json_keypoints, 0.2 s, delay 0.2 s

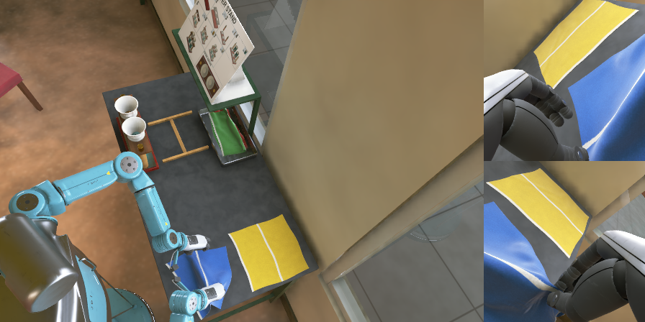R 483 -123 90, 1 0 -100, 100 -1 1, 0, tips 17 38 123, 17 53 124, 4 45 125. L 493 62 53, 1 0 -100, -100 0 -1, 40, tips 15 -20 125, 21 -74 125, 4 -75 126. Base. Camera 344 -339 1500, 28 42 -86, 91 -39 10
{"right": {"points": [482.6, -123.1, 209.6, 473.4, -122.9, 89.5, 493.4, -123.1, 89.7], "thumb": [16.6, 38.4, 122.8], "index": [17.2, 52.8, 124.2], "middle": [3.8, 45.5, 124.6]}, "left": {"points": [491.0, 62.2, 173.4, 462.7, 62.4, 53.0, 522.6, 62.2, 53.8], "thumb": [14.5, -19.5, 124.6], "index": [21.1, -74.2, 125.4], "middle": [4.1, -74.6, 125.8]}, "base": [0.0, 0.0, 0.000]}

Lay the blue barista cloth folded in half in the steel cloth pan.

{"right": {"points": [479.1, -122.6, 211.6, 469.9, -122.5, 91.5, 489.9, -122.6, 91.7], "thumb": [18.4, 61.7, 112.5], "index": [19.6, 36.7, 117.0], "middle": [5.2, 37.0, 119.5]}, "left": {"points": [491.0, 62.2, 173.2, 462.5, 62.4, 52.8, 522.7, 62.2, 53.7], "thumb": [14.7, -19.3, 124.7], "index": [21.0, -74.3, 125.4], "middle": [4.1, -74.7, 125.8]}}
